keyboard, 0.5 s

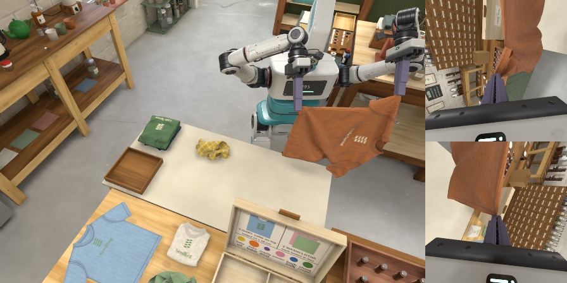R 313 670 726, 1 67 -74, 1 -74 -67, 3. L 656 605 736, -9 67 -74, -1 74 67, 3. Base. Camera 2018, 0 76 64, 100 0 0

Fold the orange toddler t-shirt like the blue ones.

L> r1 w1 z2 B 5 -1 -13.9
